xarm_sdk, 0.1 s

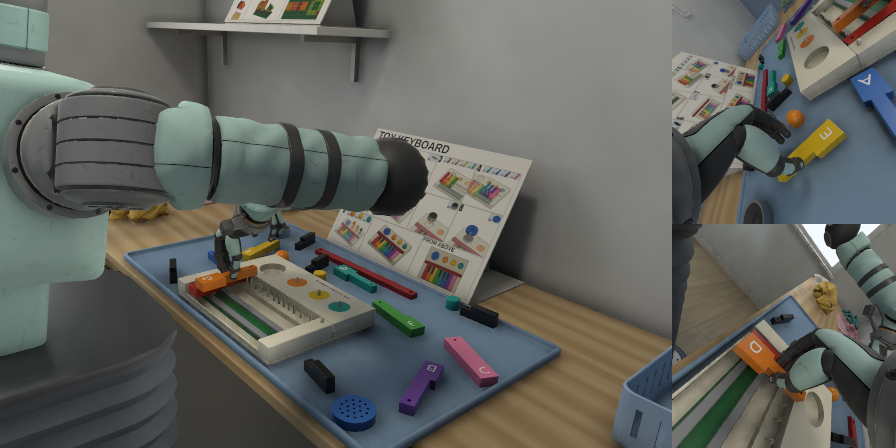R 367 76 63, 0 0 -100, -4 100 0, 9, tips 13 30 104, 17 51 105, 3 52 104. L 545 245 50, 0 0 -100, -38 92 0, 32, tips 13 -17 104, 17 -62 105, 3 -62 105. Base. Camera -96 -758 474, 61 72 -32, 77 -64 4
right.set_servo_cartesian([367.2, 76.4, 63.3, 179.8, 0.0, -177.9])
right.set_gripper_position(95)
right.move_thumb(12.8, 30.0, 104.4)
right.move_index(17.3, 51.4, 104.7)
right.move_middle(3.0, 51.7, 104.5)
left.set_servo_cartesian([545.1, 245.2, 50.3, -179.9, 0.2, -157.4])
left.set_gripper_position(337)
left.move_thumb(12.5, -17.2, 104.5)
left.move_index(17.5, -61.5, 105.4)
left.move_middle(3.2, -62.0, 105.3)
base.move(0.0, 0.0, 0.0)

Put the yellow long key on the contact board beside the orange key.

right.set_servo_cartesian([367.6, 74.5, 61.8, 179.7, -0.8, -175.9])
right.set_gripper_position(0)
right.move_thumb(14.0, 45.2, 99.2)
right.move_index(17.5, 41.9, 101.5)
right.move_middle(3.3, 46.5, 102.2)
left.move_thumb(12.5, -17.4, 104.9)
left.move_index(17.5, -60.8, 104.9)
left.move_middle(3.2, -61.4, 104.9)
base.move(0.0, 0.1, 0.0)
